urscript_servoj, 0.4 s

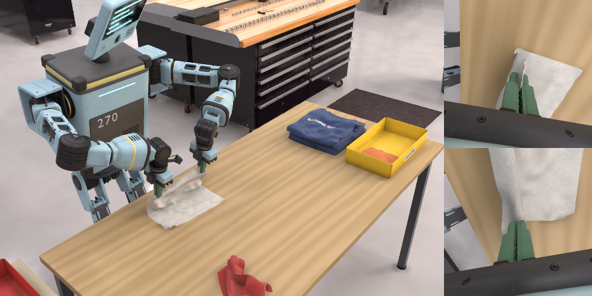R joints 100 20 -109 103 -86 73 -9, 365 -52 108, -15 0 -99, 99 1 -15, 2. L joints 97 39 -105 109 -88 78 159, 375 172 110, -20 0 -98, 98 1 -20, 2. Torso joints 504. Base. Camera 1522 -909 1138, -59 62 -51, 73 68 -2
servoj([1.7433, 0.3446, -1.8948, 1.8006, -1.5063, 1.2751, -0.1530]) # right
rq_move(251) # right
servoj([1.6950, 0.6857, -1.8360, 1.8940, -1.5306, 1.3696, 2.7706]) # left
rq_move(251) # left
set_torso([0.504])
set_base([0.000, 0.000, 0.0000])

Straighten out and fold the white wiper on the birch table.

servoj([1.6681, 0.3011, -1.8855, 1.5852, -1.4211, 1.3068, -0.3388]) # right
rq_move(255) # right
servoj([1.6250, 0.5781, -1.8233, 1.6104, -1.4121, 1.4207, 2.5781]) # left
rq_move(255) # left
